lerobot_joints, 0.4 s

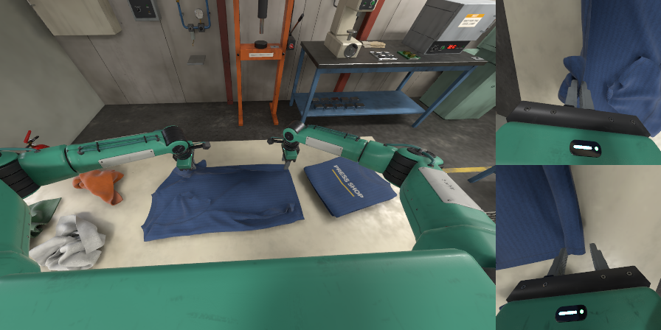R joints 65 35 -84 80 71 -78 -44, 649 -220 843, 0 0 -100, 100 -1 0, 45. L joints 76 46 -95 106 63 -72 -26, 596 216 917, 24 0 -97, -97 1 -24, 6. Torso joints 714. Base. Head -3 52. Camera 132 -4 1498, 62 -3 -79, -5 -100 0
{"right_j1.pos": 65.4, "right_j2.pos": 35.4, "right_j3.pos": -84.0, "right_j4.pos": 80.2, "right_j5.pos": 71.3, "right_j6.pos": -77.9, "right_j7.pos": -43.9, "right_grip.pos": 41, "left_j1.pos": 75.7, "left_j2.pos": 46.3, "left_j3.pos": -94.6, "left_j4.pos": 105.9, "left_j5.pos": 63.2, "left_j6.pos": -71.8, "left_j7.pos": -25.6, "left_grip.pos": 5, "t1.pos": 713.6, "forward.pos": 0.0, "left.pos": 0.0, "turn_left.pos": 0.0, "pan.pos": -2.9, "tilt.pos": 51.6}

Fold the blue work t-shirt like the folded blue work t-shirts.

{"right_j1.pos": 65.4, "right_j2.pos": 35.4, "right_j3.pos": -84.1, "right_j4.pos": 80.4, "right_j5.pos": 71.3, "right_j6.pos": -77.9, "right_j7.pos": -43.8, "right_grip.pos": 41, "left_j1.pos": 74.9, "left_j2.pos": 47.7, "left_j3.pos": -95.0, "left_j4.pos": 109.3, "left_j5.pos": 59.7, "left_j6.pos": -71.2, "left_j7.pos": -22.8, "left_grip.pos": 4, "t1.pos": 713.6, "forward.pos": -0.2, "left.pos": 0.0, "turn_left.pos": 0.0, "pan.pos": -3.0, "tilt.pos": 51.5}
